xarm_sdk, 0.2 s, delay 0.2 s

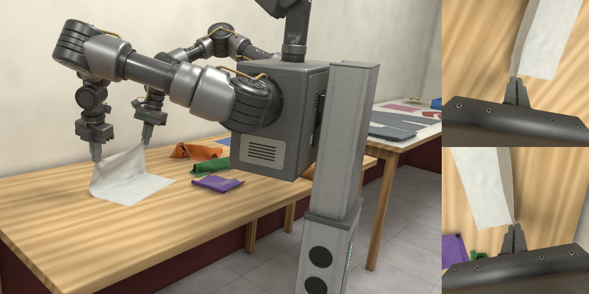R 599 -94 930, 10 18 -98, 99 4 11, 2. L 594 159 932, 10 -17 -98, -99 -4 -10, 2. Base. Camera -280 1061 1346, 42 -86 -28, -89 -46 7
right.set_servo_cartesian([599.1, -94.2, 930.0, 173.5, -10.0, 93.7])
right.set_gripper_position(14)
left.set_servo_cartesian([593.8, 159.5, 932.0, -174.4, -10.0, -88.5])
left.set_gripper_position(13)
base.move(0.0, 0.0, 0.0)

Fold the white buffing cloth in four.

right.set_servo_cartesian([576.2, -95.6, 921.0, 168.5, -9.5, 95.3])
right.set_gripper_position(2)
left.set_servo_cartesian([567.5, 158.7, 923.8, -169.8, -9.8, -88.4])
left.set_gripper_position(2)
